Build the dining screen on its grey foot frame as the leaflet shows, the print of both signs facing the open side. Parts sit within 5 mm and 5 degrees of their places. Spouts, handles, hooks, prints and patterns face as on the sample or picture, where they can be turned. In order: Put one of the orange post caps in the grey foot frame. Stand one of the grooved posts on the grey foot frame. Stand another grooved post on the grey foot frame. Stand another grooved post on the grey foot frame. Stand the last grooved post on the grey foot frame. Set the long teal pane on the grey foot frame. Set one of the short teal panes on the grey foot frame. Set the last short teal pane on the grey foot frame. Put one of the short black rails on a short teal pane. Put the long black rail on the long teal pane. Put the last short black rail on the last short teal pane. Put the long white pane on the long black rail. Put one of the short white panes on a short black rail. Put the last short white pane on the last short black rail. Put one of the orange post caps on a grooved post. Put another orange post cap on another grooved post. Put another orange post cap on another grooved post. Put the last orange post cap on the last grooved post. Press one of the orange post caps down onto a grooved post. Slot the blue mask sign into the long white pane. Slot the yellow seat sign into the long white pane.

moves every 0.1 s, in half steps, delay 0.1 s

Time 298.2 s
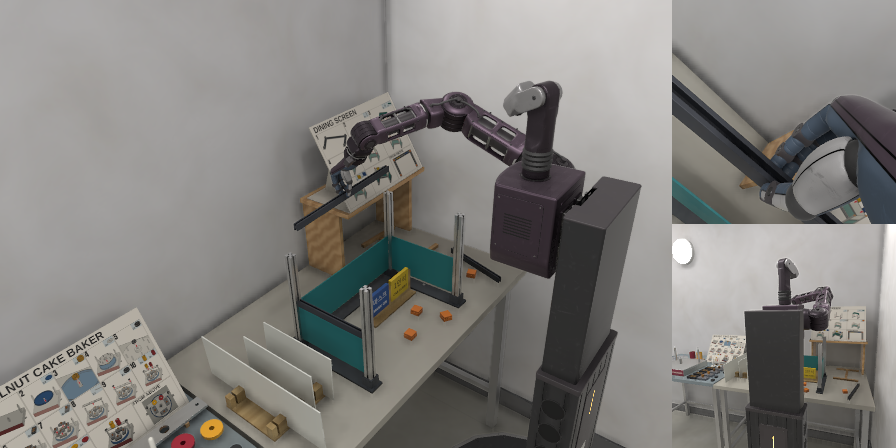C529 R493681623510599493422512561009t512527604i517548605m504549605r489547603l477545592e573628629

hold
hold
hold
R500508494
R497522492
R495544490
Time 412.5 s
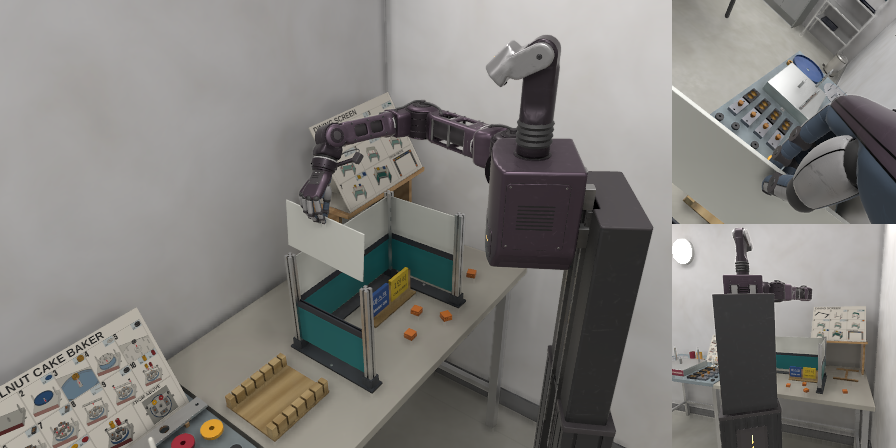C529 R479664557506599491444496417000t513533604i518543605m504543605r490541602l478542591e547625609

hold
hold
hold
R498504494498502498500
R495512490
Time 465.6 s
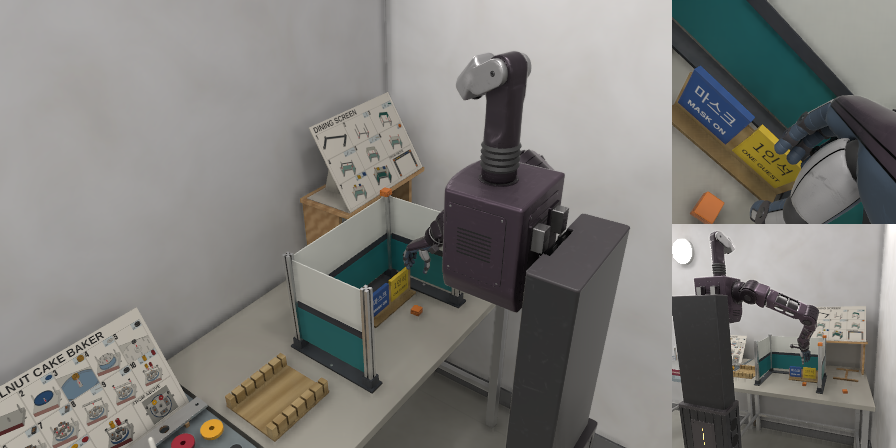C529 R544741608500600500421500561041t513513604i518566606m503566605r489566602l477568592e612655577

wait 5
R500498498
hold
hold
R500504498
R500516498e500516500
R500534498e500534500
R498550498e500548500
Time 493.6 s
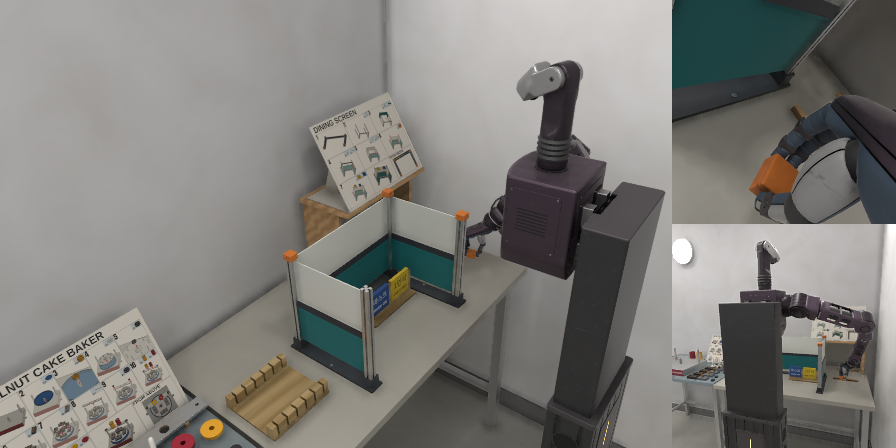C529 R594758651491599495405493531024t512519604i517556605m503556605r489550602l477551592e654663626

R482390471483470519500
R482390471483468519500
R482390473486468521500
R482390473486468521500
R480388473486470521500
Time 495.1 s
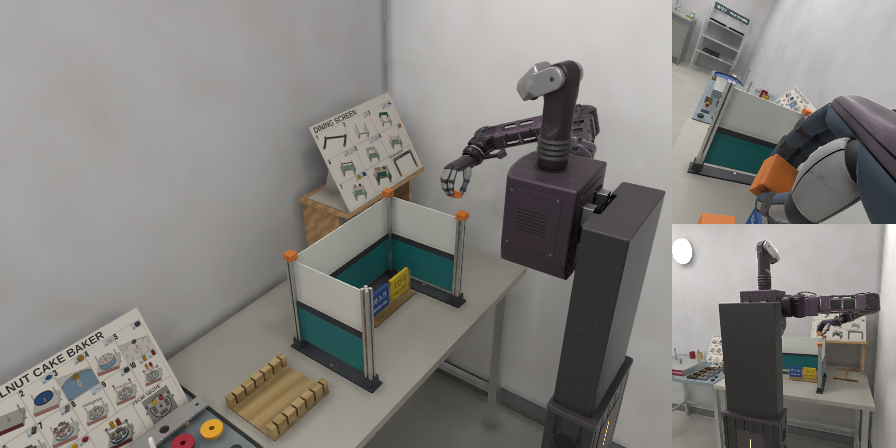C529 R573686622476585454418457462024t512519604i517556606m503556605r489550602l477551592e659642627

R430490403518476495500
R431496405517478493500
R430498403519476492500
R430498403519478491500
R435498409519480492500
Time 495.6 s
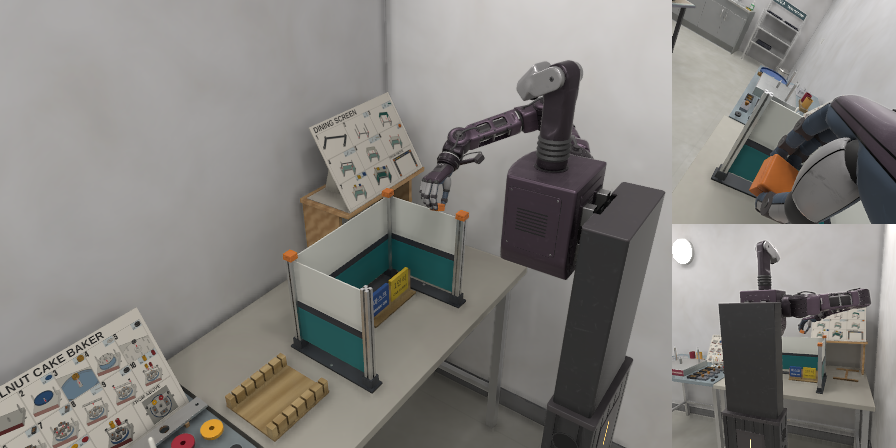C529 R555683597492593465428470437024t512519605i517556606m503556605r489550602l477551592e640636633

R444498418515482493500
R457498437512486495500
R473498460508490497500
R488498479
hold
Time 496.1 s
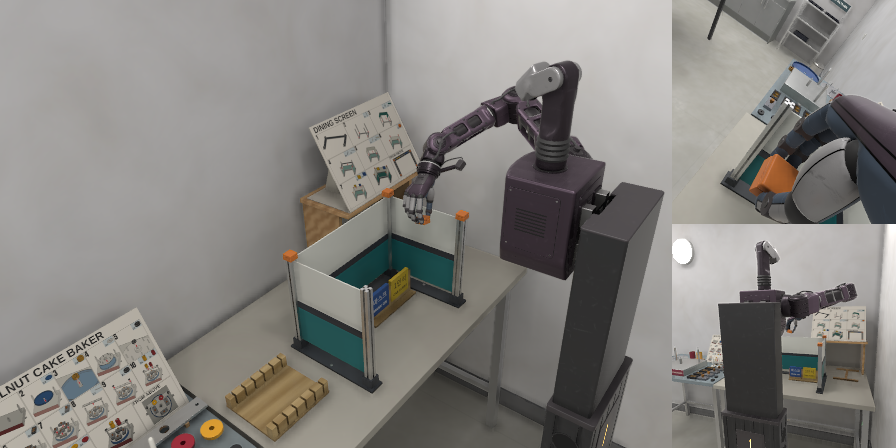C529 R544683582501597475435481426024t512519605i517556606m503556605r489550602l477551592e617627633

hold
R500500498
hold
B500503500
B500512500
B500526500
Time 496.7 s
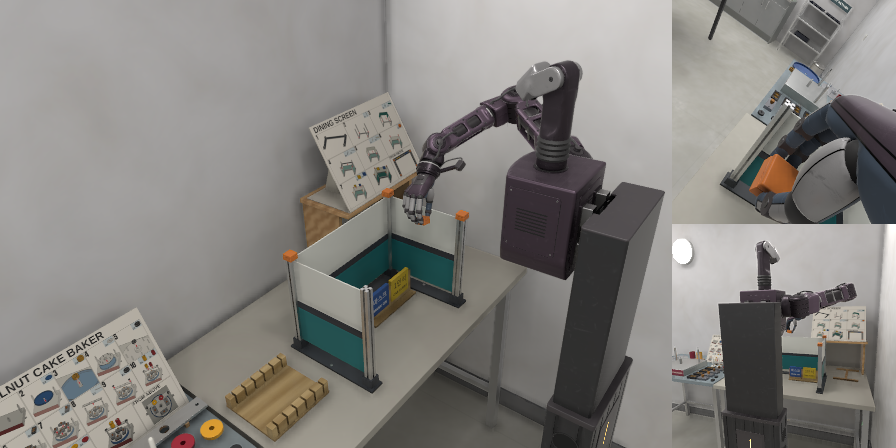C529 R544683582501597474435481426024t512519605i517556606m503556605r489550602l477551592e616627633

B500540499
B500550499
B501558500
B501563500
B500565499
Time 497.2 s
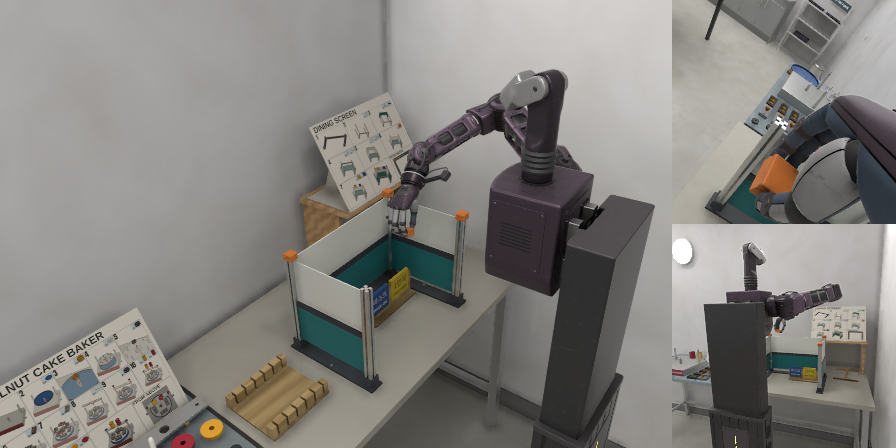C529 R530683565501597475435481426024t512519605i517556606m503556605r489550602l477551592e602627617

B500564499
B500559499
B501552500
B500541500
Rt502515496 B500528500
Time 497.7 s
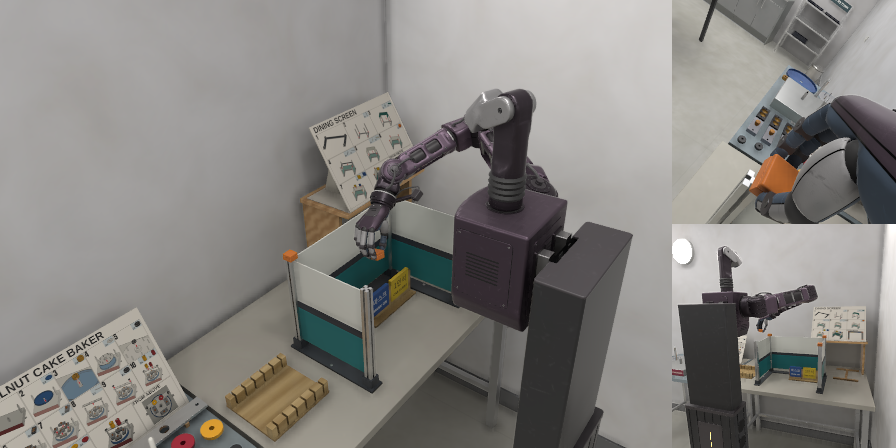C529 R509683542501597475435481426024t512519605i517556606m503556605r489550602l477551592e582627593

B500515499
hold
hold
hold
hold
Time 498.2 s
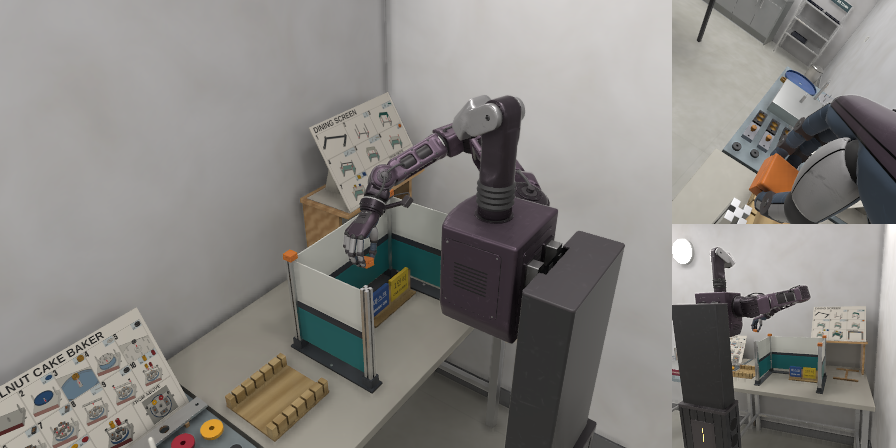C529 R504683537501597475435481426024t512520604i518556606m503556605r489550602l477551592e577627587

hold
hold
hold
hold
R500510498
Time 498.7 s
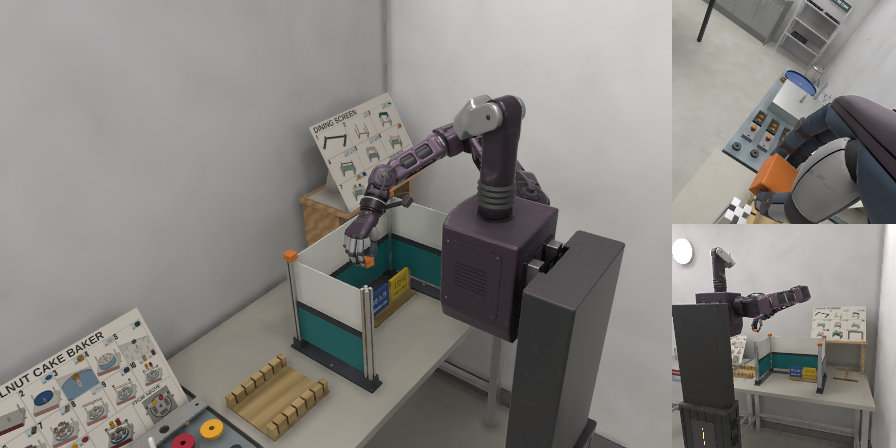C529 R504683537501597475435481426024t512520604i518556606m503556605r489550602l477551592e577627587

R496524496
R494544496502498500500
R496556498
R498554498
R500538498
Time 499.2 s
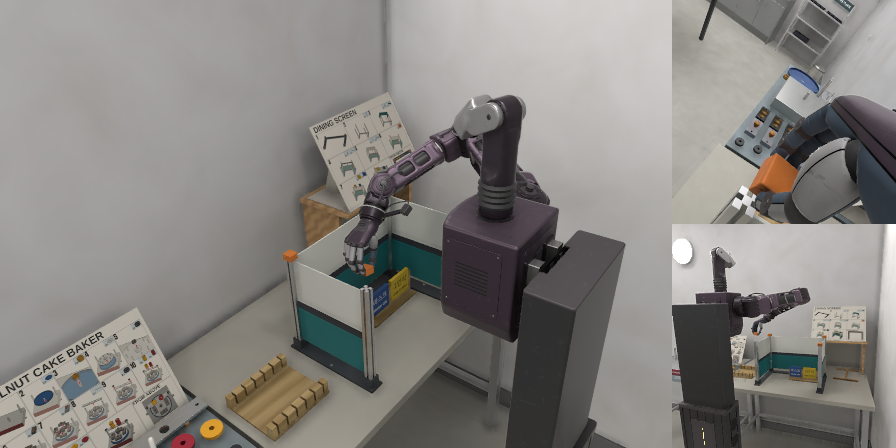C529 R503691537501597475436481426024t512520604i518556606m503556605r489550602l477551592e574631588

R500520496
hold
Rt501515496m500495499
R500498498
hold
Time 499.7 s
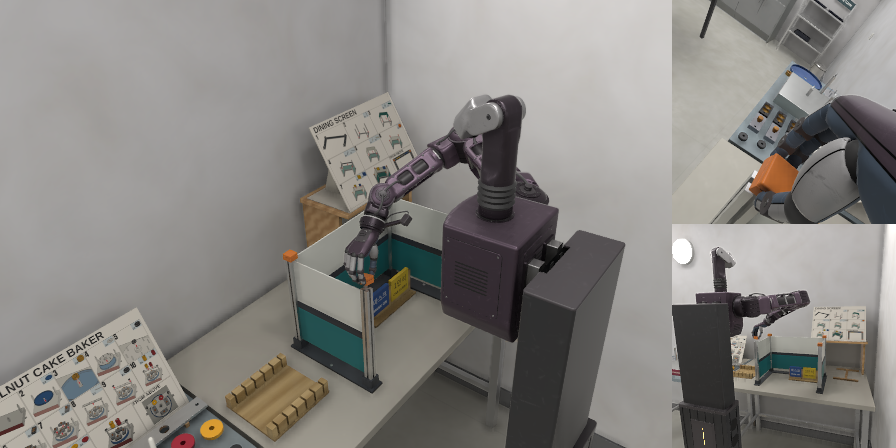C529 R503696537501597475436481426024t512520604i518556606m503556606r489550602l477551592e573634588

R500502498
R502506498
R502510498
R502512498
R502512498
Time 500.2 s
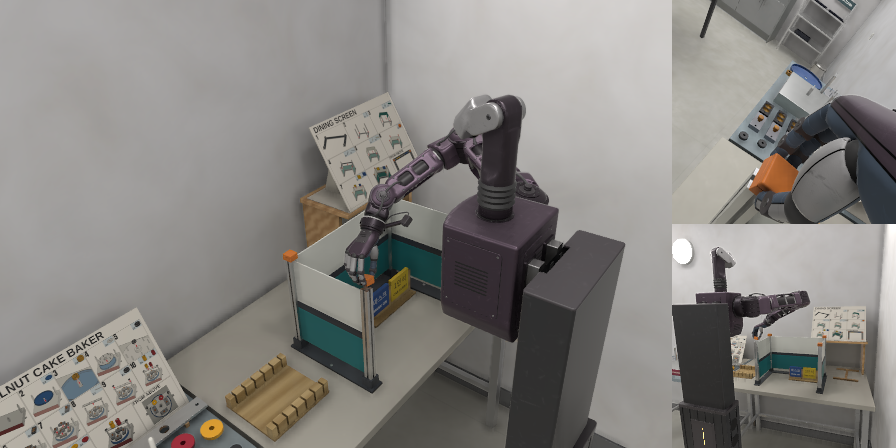C529 R504697537501597475436481426024t512520604i518556606m503557606r489550602l477551592e573634588

R502508494
R501504492
R501500490
R499500488
R499502488508502501500
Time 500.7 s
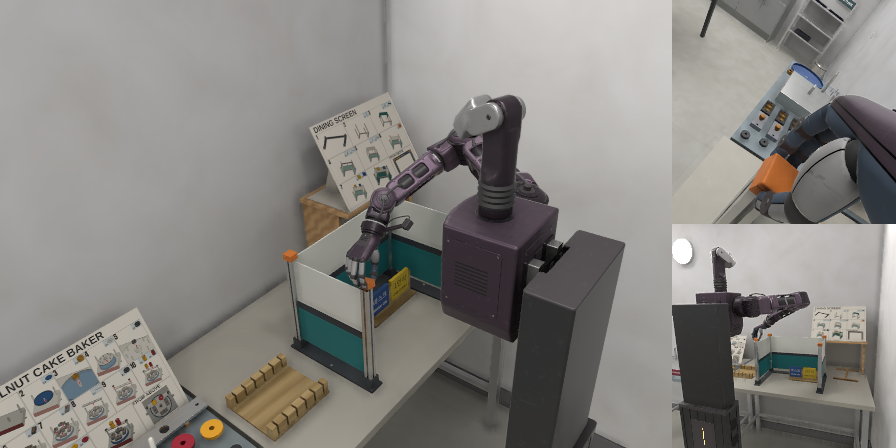C529 R504699536501597475436481426024t512520604i518556606m503557606r489550602l477551592e573635588

R501504490516502501500
R501504490522500502500
R501506488524500502500t500514497i500490497
R499508490522500502500
R500510494520500500500
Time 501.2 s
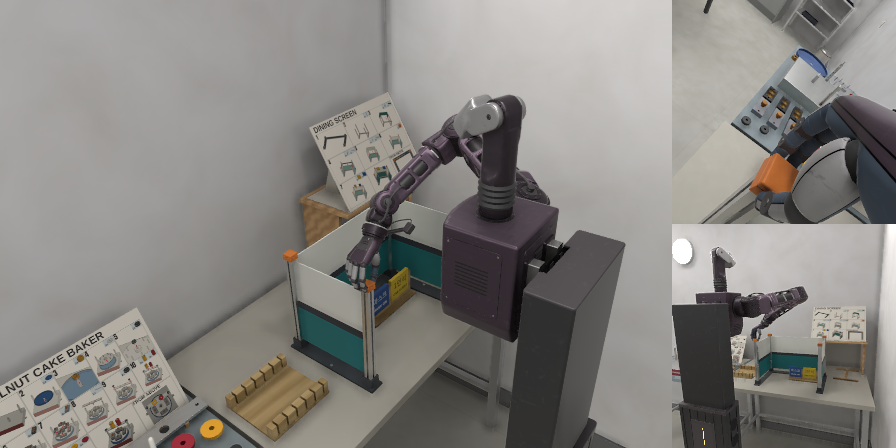C529 R504700535499599488435490424024t512520604i518556606m503557606r489550602l477551592e568626586

R500512496518500501500
R500510498512500499500
hold
hold
R500500500500500500500
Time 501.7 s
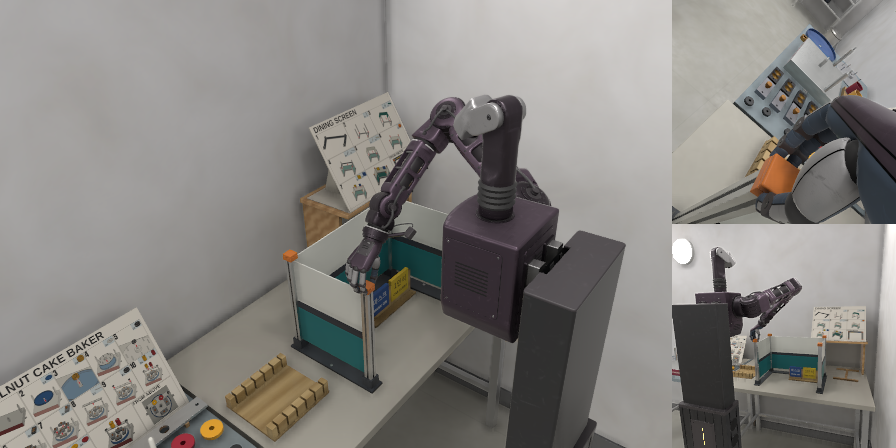C529 R504701534499600500435499424024t511519604i518556605m503556606r489549602l477551592e561616581

hold
hold
Rt502515496i500492497
hold
R500500498
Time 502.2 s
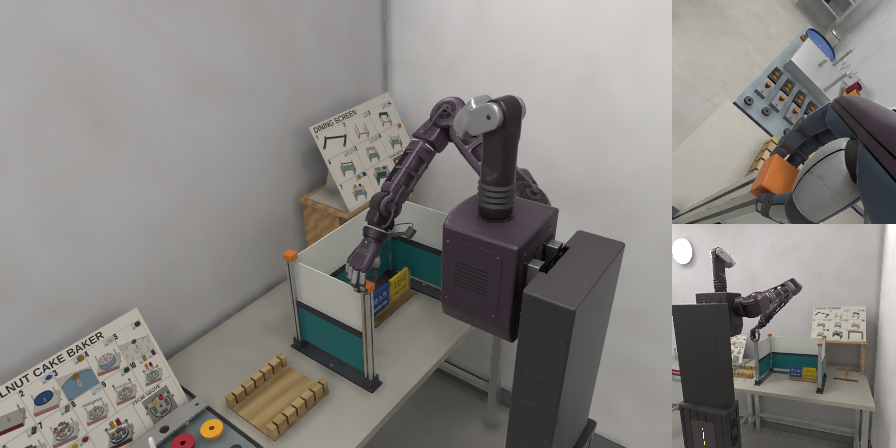C529 R504701534499600500435499424024t511519604i518556605m503556606r489549602l477551592e561616581

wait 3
Rt501510498i499494499m500496499
Rt500502500i500499500m500499500
Rt500498500i500501500m500502500r500502500l500502500
Rt500497500i500503500m500504500r500504500l500504500
Rt500494500i500507500m500508500r500509500l500509500
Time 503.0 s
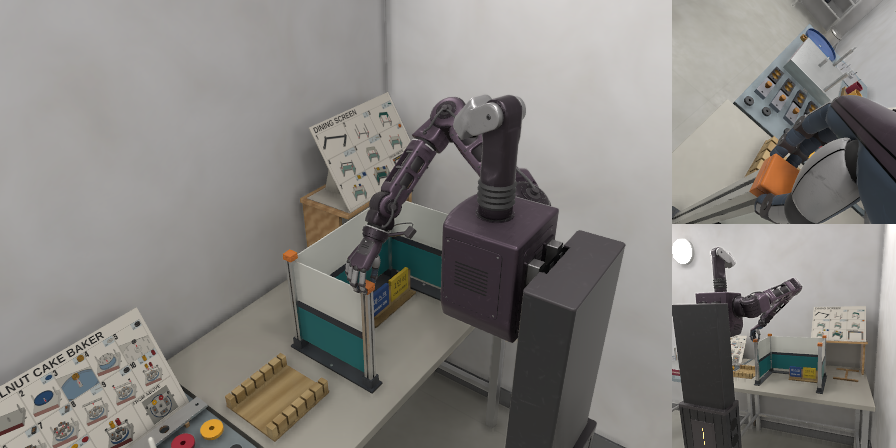C529 R504701535499600500435499424027t512518605i518557605m503557606r489550602l477552592e561616581

Rt501494500i500508500m500508500r500513500l500511500
Rt501497500i500505500m500505499r500511500l500510500
Rt501500500m500501499r500507500l500507500
hold
hold
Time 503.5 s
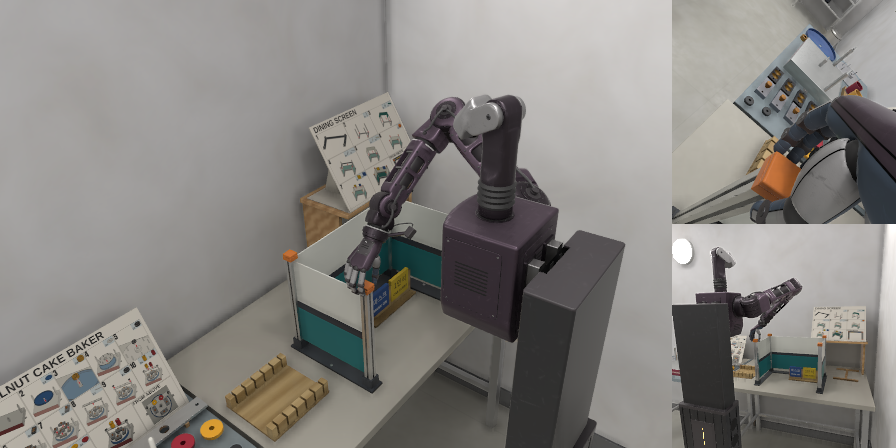C529 R504701535499600500435499424040t512513604i518565605m503565605r489565602l477566592e561616581

Ri499500500
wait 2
R500492498
R502484500
R511474509
R518470521500502498500
R520482525502502498500
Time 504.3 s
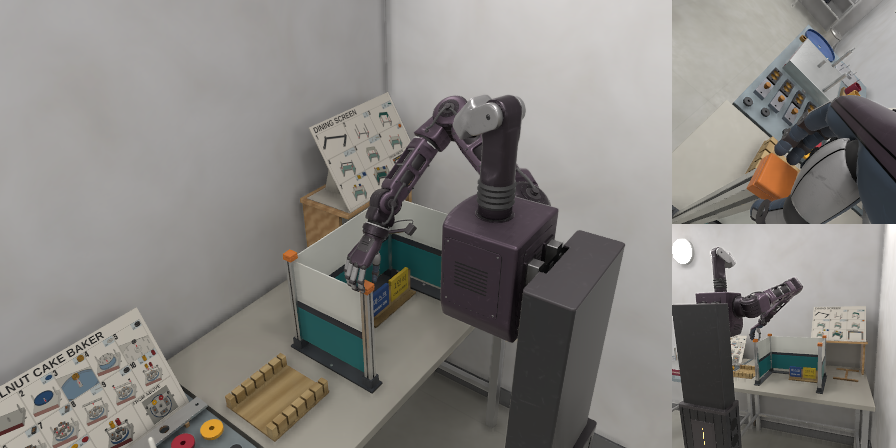C529 R504699535499600500435499424039t513513605i517565605m503565605r489565602l477567592e564615582

R516504521
R509518509
R502524502
R500526498
R500528500
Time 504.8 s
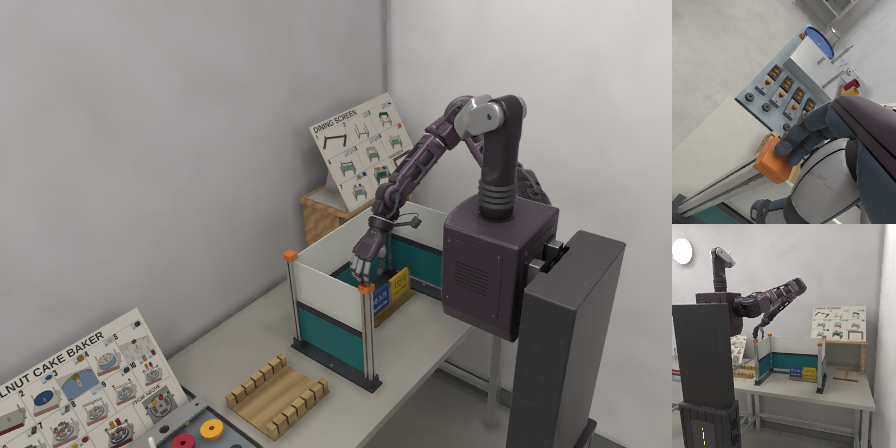C529 R508698540499600500434499424039t513513605i517565605m503564604r489565602l477567592e570617584

R502528500i501501500
R502532502m500502502
Ri501501501
Rm500503502
Ri501502502
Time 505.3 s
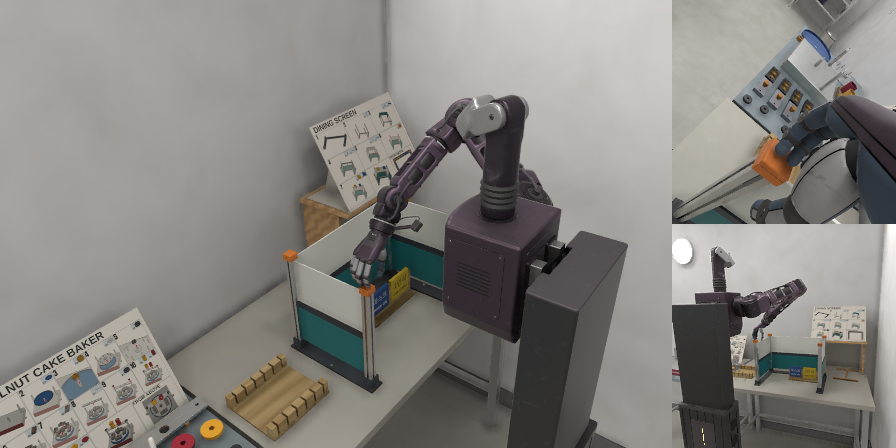C529 R507699539497600499434497425038t513513605i518564604m503563604r489565602l477567592e570619584

Rm500504503
Rm500504503
R500522504t500499500i500504502m500505503r501502500l500501500
R500510504m500506503
R505492510502502496500
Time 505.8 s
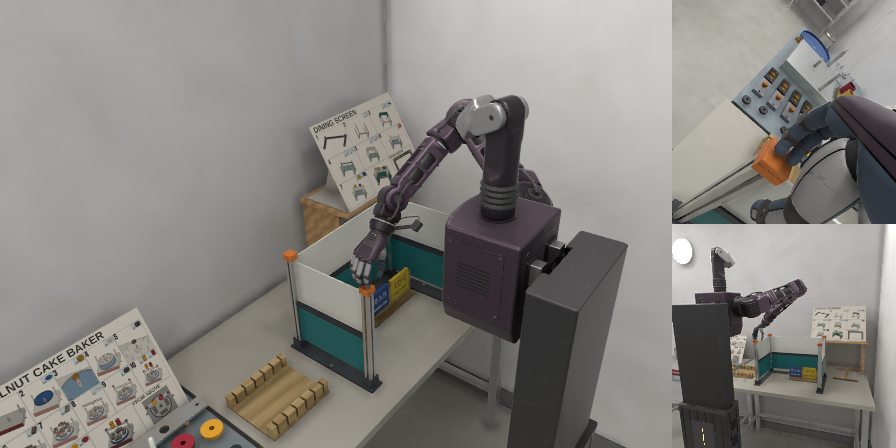C529 R508699539497600498434497425039t513513605i518565605m504565605r489565602l477567592e570619584

R511470515498508502500m500504502
R522462524491514511500i500499500
R535472533485520519500i500498499m500498498e614546519
R543492539480524524500m500497498e634584518
R546500545478526524500m500497498e637598504
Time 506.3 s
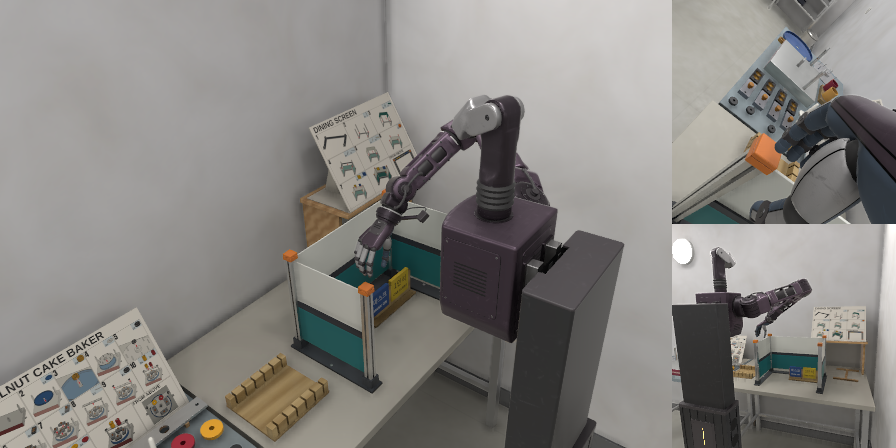C529 R511693544491599493429489431043t512512604i518567606m504569607r490567602l477568592e585621586

R542502545478526526500
R539502543478526526500
R539502541478526526500
R541502543480526524500
R544502545482528521500
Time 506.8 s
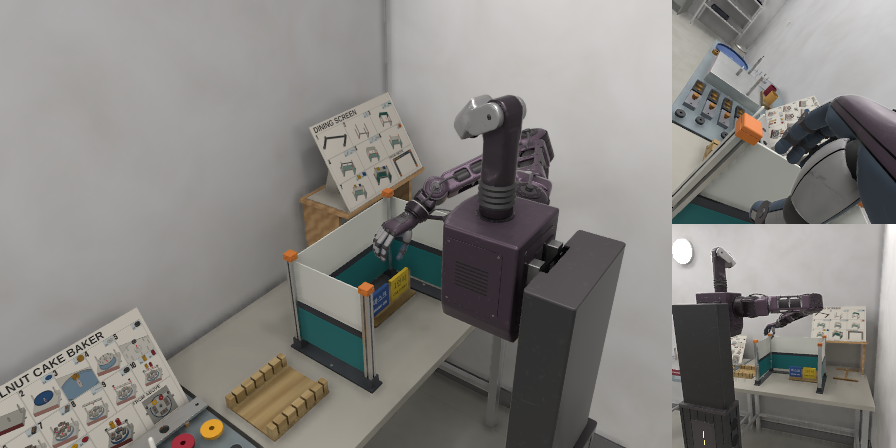C529 R520693554469593481422463450041t513512604i518566605m504566605r490567602l477568592e615641583

R546502547481532519500
R546502547483536517500
R546502547487538511500
R544500549488540507500
R542498547490540501500
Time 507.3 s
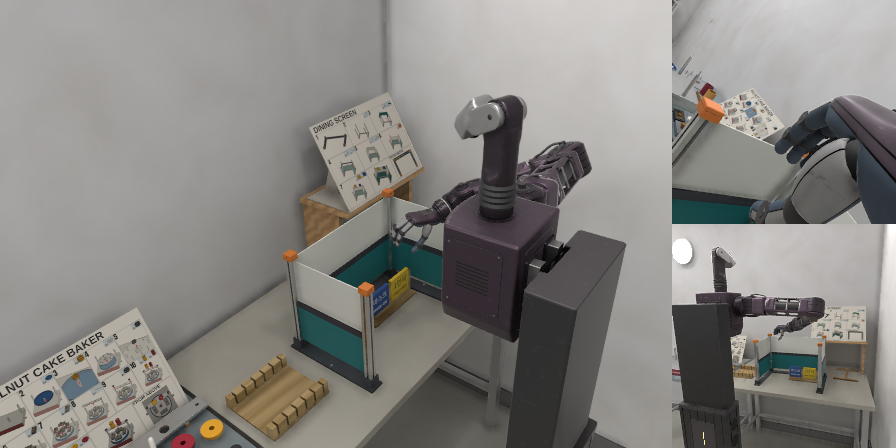C529 R532693567447582479420443482041t513512604i518566605m504566605r490567602l477568592e633645572

R540498545492540497500
R539500541493540492500
R537500541495540488500
R537498539495540488500
R537498543495540486500
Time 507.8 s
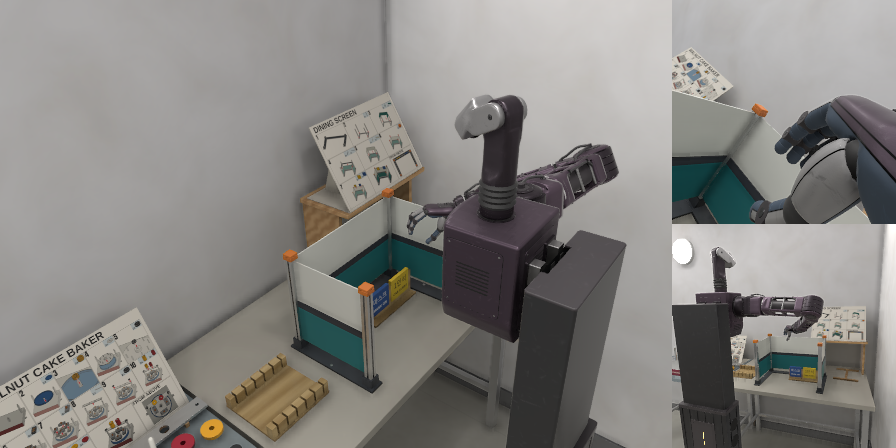C529 R543693578444583493417446514041t513512604i518566605m504566605r490567602l477568592e644643562

R540498545495538484500
R544500553494536480500
R549498558494536476500
R551498564494534474500
R555498568494530470500
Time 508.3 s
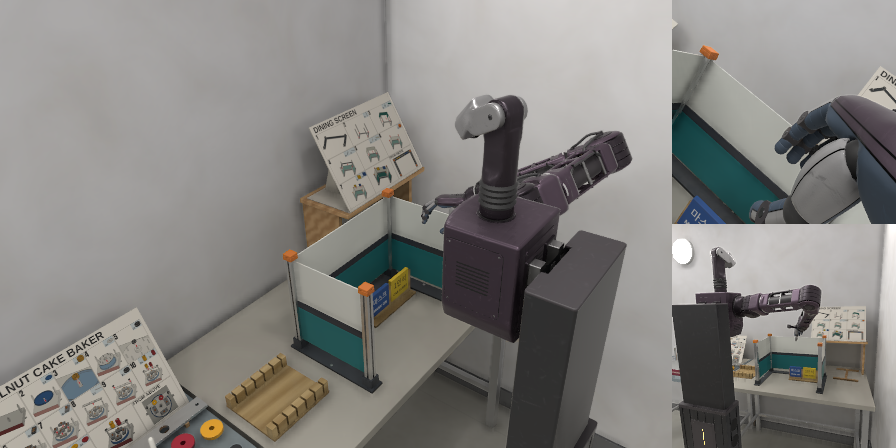C529 R554693591456590505419459543041t513512604i518566605m504566605r490567602l477568592e646632558

R558498574491524467500
R560498576491520465500
R558498576491518463500
R553498570491514465500
R544498557492510471500
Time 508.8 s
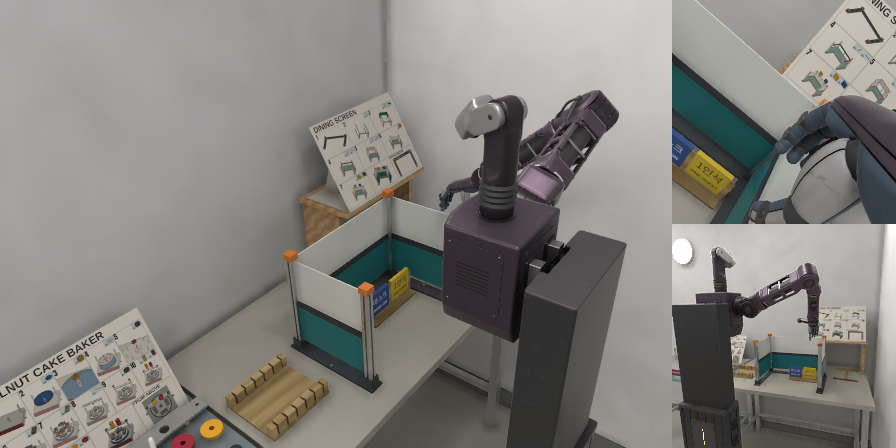C529 R570693609484599504422484561041t513512604i518566605m504566605r490567602l477568592e633609562

R531500540494506478500
R518500521497504488500
R509500507
hold
hold
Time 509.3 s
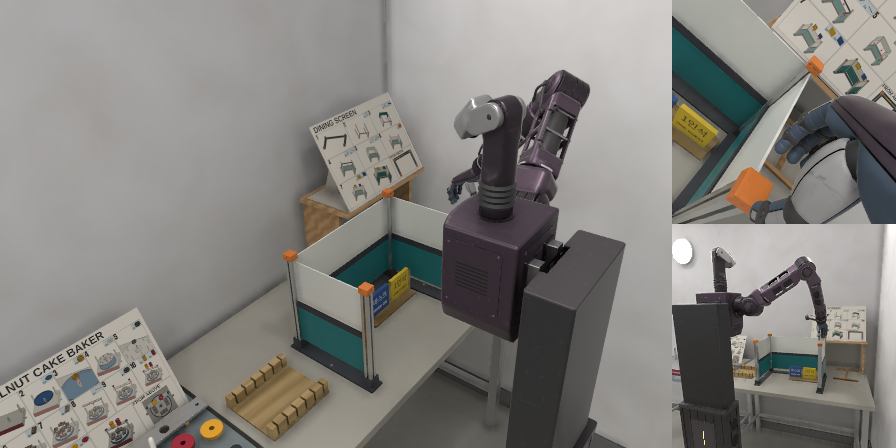C529 R578693618499600500425500566041t513512604i518566605m504566605r490567602l477568592e620600566

hold
hold
hold
R498506496
R498516496500500498500
R498526494500502498500
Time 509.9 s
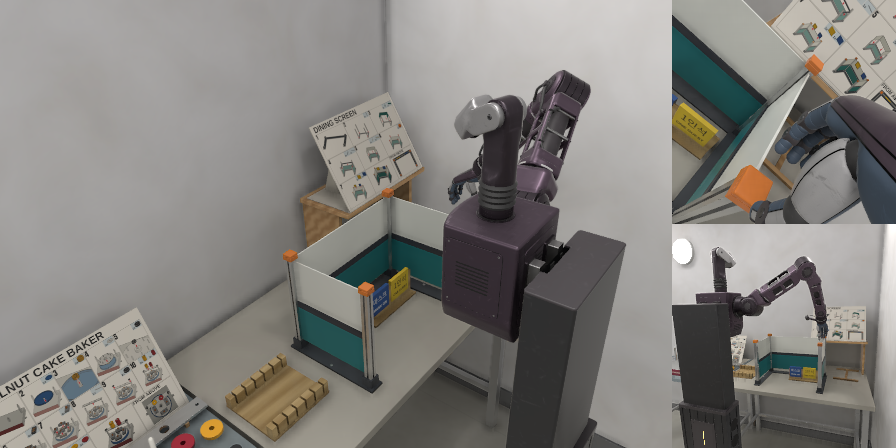C529 R578693618499600500425500566041t513512604i518566605m504566605r490567602l477568592e621600566

R500534494
R498532496
R500526498
R498520498
R498516496
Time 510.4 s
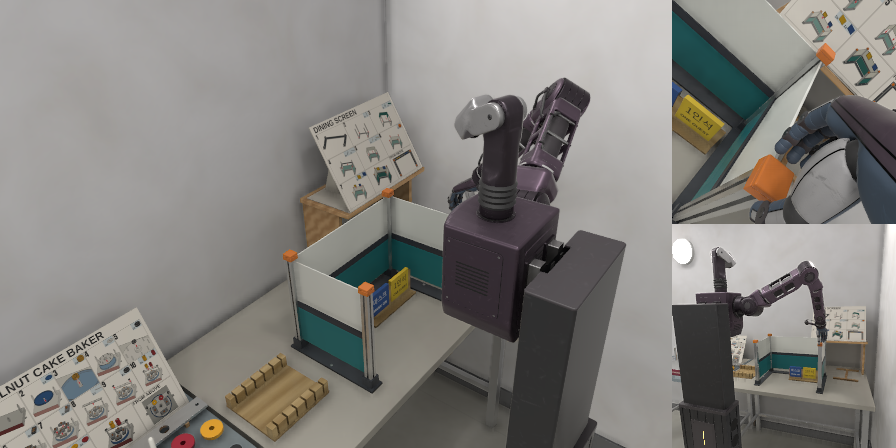C529 R578700617500600500425500566041t513512604i518566605m504566605r490567602l477568592e622606569

R498510498
hold
hold
hold
Rt500505500i500495500m500496500r500495500l500497500
hold
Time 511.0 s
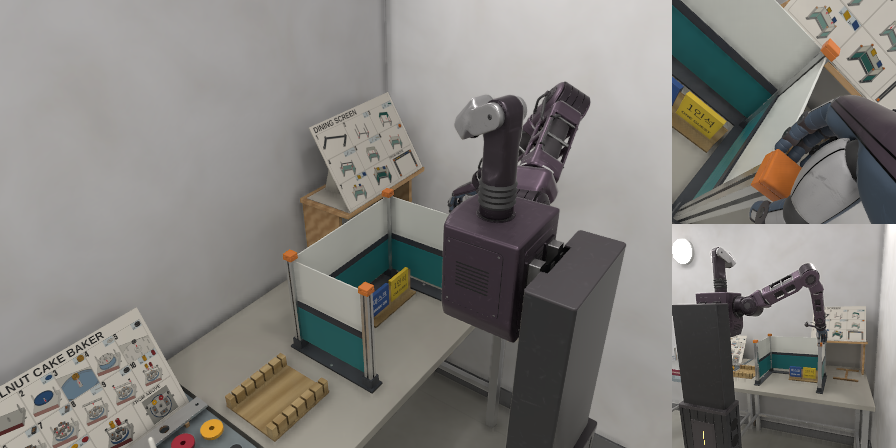C529 R578703617500600500425500566041t513513605i518566605m504566605r490567602l477568592e623608570

Rt500505500i500495500m500496500r500495500l500497500
Rt500504500i500495500m500496500r500495500l500497500
Rt500504500i500495500m500496500r500495500l500497500
Rt500504500i500495500m500496500r500495500l500497500
Rt500499500i500499500m500496500r500495500l500497500
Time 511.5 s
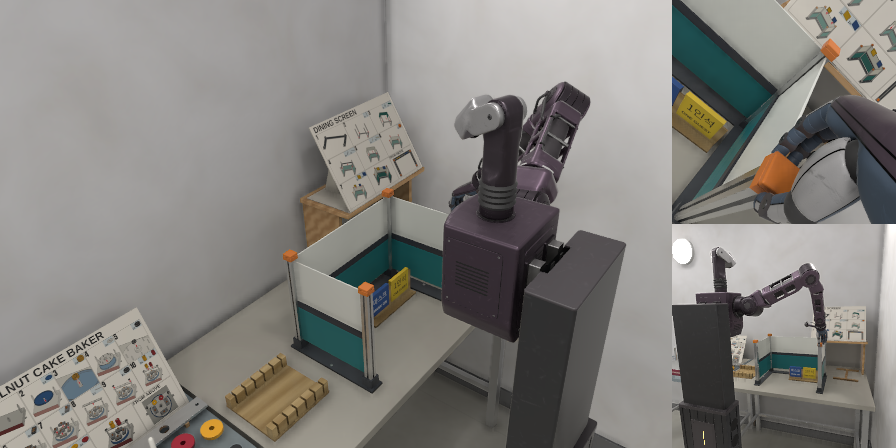C529 R578703617500600500425500566027t513519605i518558605m504559605r490558602l477562592e623608570

Rt500499500m500496500r500495500l500496500
Rt500505499i500497499m500501500l500493500
Rt501513498i500494499m500500499
Rt501518496i500492498m500499499
Ri500491498m500496499
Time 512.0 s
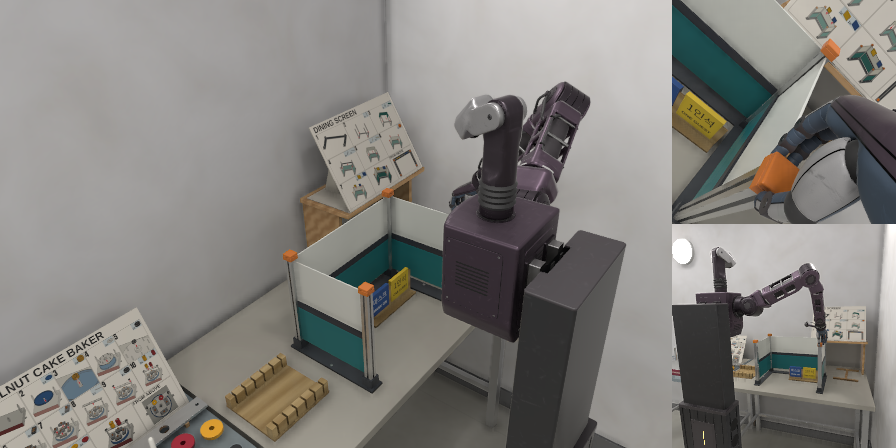C529 R578703617500600500425500566025t513520605i518558605m504559605r490553602l477555592e623608570

Ri499489497m500495499r500499500
Rl500499500
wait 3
R498500496
hold
R496498494
hold
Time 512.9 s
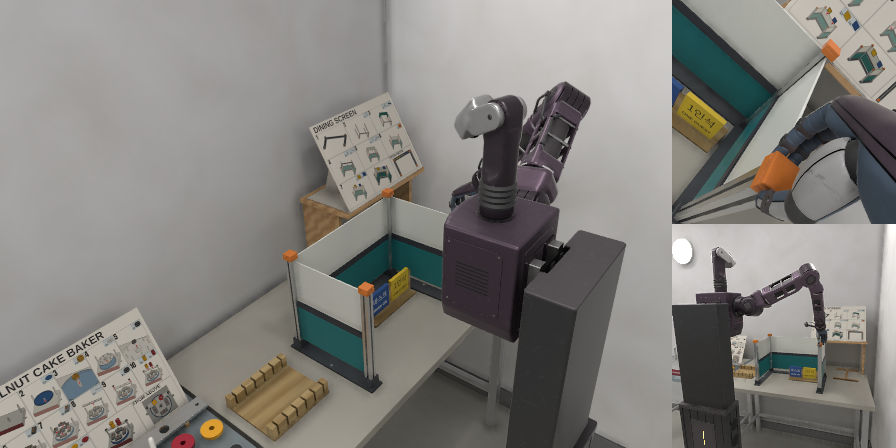C529 R578703617500600500425500566024t512521605i517558605m503559605r490552602l477553592e623608570

R496498496
hold
hold
R498500496
hold
hold
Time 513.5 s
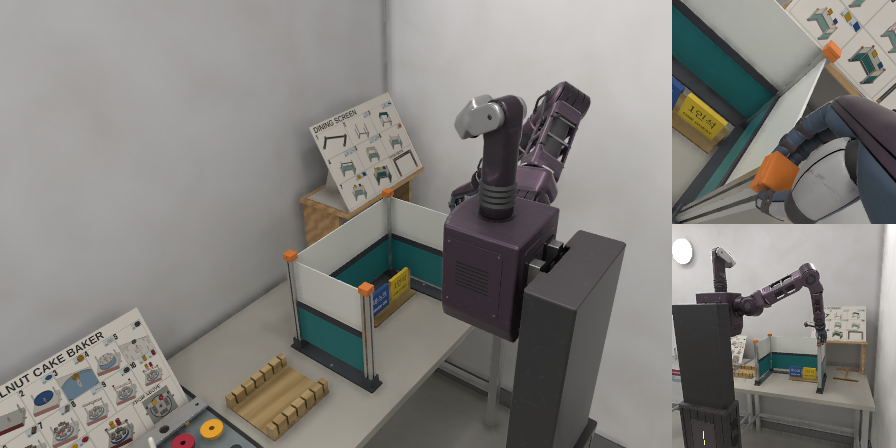C529 R577703617500600500425500566024t512521605i517558605m503559605r490552602l477553592e623608569

hold
R498498500
hold
R496498500
R496500500
R496500500
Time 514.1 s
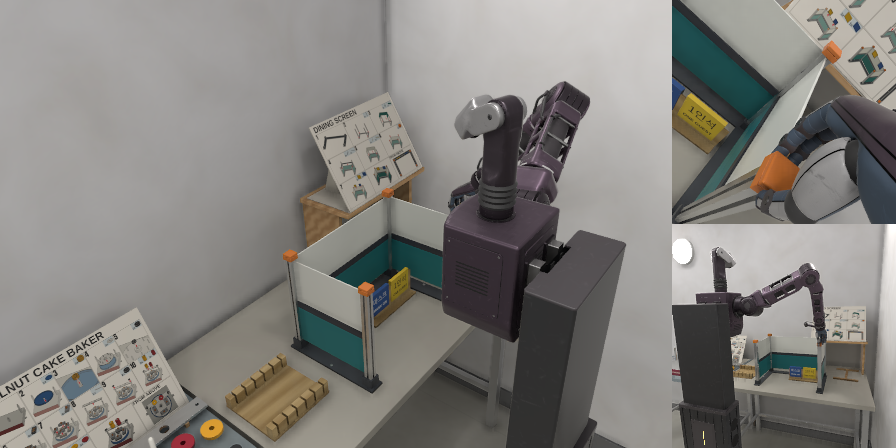C529 R577703617500600500425500566024t512521605i517558605m503559605r490552602l477553592e623608570

R496498500
hold
R496498500
hold
hold
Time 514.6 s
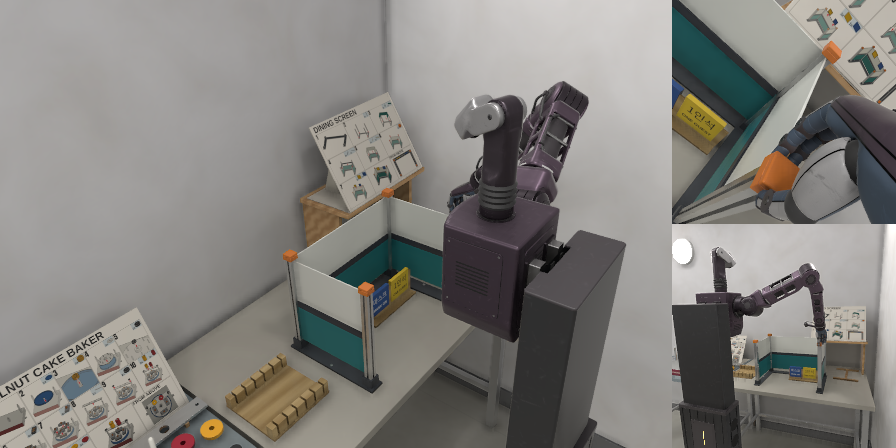C529 R577703617500600500425500566024t512521605i517558605m503559605r490552602l477553592e622608570

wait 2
R498500498
R498500500
hold
R498498502
R498498502
R498498502
R498498502
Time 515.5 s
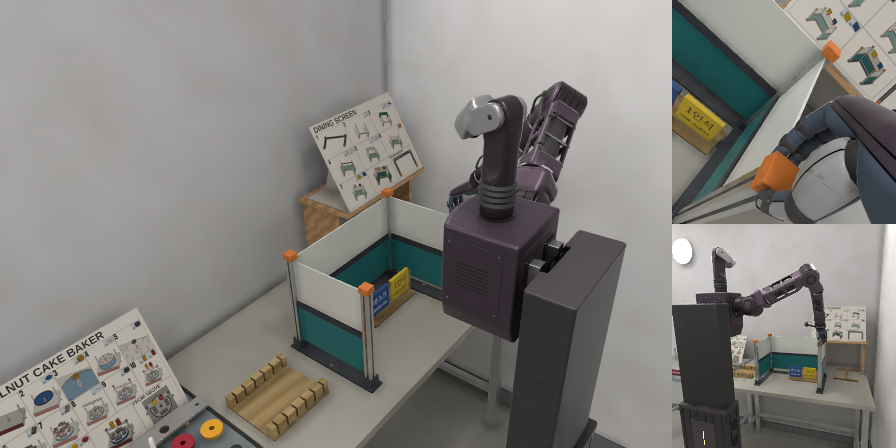C529 R576703618500600500425500566024t512521605i517558605m503559605r490552602l477553592e622608570

hold
R498498500
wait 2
Rt501507498i500495499m500497499
Rt500499500i500499500m500499500
Rt500498500i500502500m500502500r500502500l500502500
Rt500496500i500504500m500505500r500505500l500505500
